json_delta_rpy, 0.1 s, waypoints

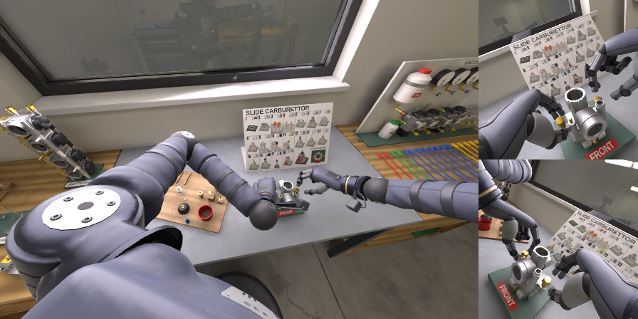R 527 11 108, -8 39 -92, 35 87 34, 23, tips 15 28 124, 23 65 125, 6 66 125, -10 41 66, -22 39 59. L 451 101 87, 37 -14 -92, -79 -57 -23, 22, tips 15 -28 125, 24 -65 126, 7 -65 126, -10 -40 65, -21 -40 59. Base. Head 32 48. Camera 117 43 632, 56 36 -74, 54 -84 0

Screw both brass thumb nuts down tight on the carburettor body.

{"right": {"position": {"x": -5.6, "y": 8.7, "z": 2.1}, "rotation": {"roll": -3.1, "pitch": 3.5, "yaw": 6.9}, "thumb": {"thumb_x": 0.1, "thumb_y": -0.2, "thumb_z": 0.0}, "index": {"index_x": 0.1, "index_y": -0.7, "index_z": -0.4}, "middle": {"middle_x": 0.0, "middle_y": -0.7, "middle_z": 0.0}, "ring": {"ring_x": -0.2, "ring_y": -0.6, "ring_z": -0.6}, "little": {"little_x": 0.3, "little_y": -0.1, "little_z": -0.1}}, "left": {"position": {"x": 0.3, "y": -0.6, "z": 0.1}, "rotation": {"roll": -0.4, "pitch": -1.3, "yaw": 0.5}, "grip": 0.22, "thumb": {"thumb_x": 0.1, "thumb_y": 0.2, "thumb_z": 0.0}, "index": {"index_x": 0.0, "index_y": -0.1, "index_z": 0.0}, "middle": {"middle_x": -0.2, "middle_y": -0.6, "middle_z": 0.2}, "ring": {"ring_x": 0.0, "ring_y": 0.6, "ring_z": 0.6}, "little": {"little_x": 0.5, "little_y": 0.0, "little_z": 0.0}}, "head": {"pan": -0.6, "tilt": 0.0}}
